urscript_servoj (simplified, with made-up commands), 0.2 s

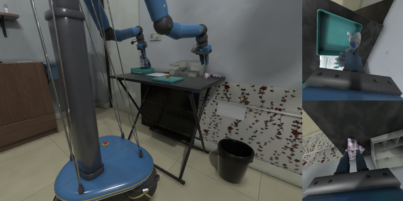R joints 13 21 76 2 -70 -5, 648 -337 860, 44 -6 -90, 14 99 0, 22. L joints 0 19 87 -2 -85 -84, 630 228 901, 36 4 -93, 93 11 36, 3. Torso joints 725. Base. Camera -420 -717 922, 73 60 -31, 64 -77 0
right: servoj([0.2259, 0.3635, 1.3181, 0.0409, -1.2279, -0.0938])
right: rq_move(195)
left: servoj([0.0084, 0.3350, 1.5126, -0.0348, -1.4795, -1.4691])
left: rq_move(247)
set_torso([0.725])
set_base([0.000, 0.000, 0.0000])

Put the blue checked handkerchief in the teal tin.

right: servoj([0.2267, 0.3615, 1.3220, 0.0418, -1.2284, -0.0954])
left: servoj([0.0439, 0.3250, 1.4570, 0.0151, -1.3319, -1.6073])
left: rq_move(254)
set_base([0.000, 0.000, -0.0001])
